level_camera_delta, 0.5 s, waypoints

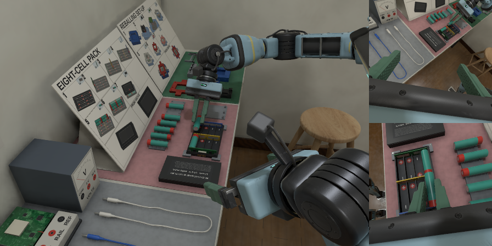R 33 583 839, -21 74 -64, -97 -7 24, 17. L 87 362 365, -30 59 75, 90 -9 43, 110. Base. Camera 634, -1 58 81, 100 2 0

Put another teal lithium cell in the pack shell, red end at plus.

R501503499501499500483 L501499501500500500500 B500500500
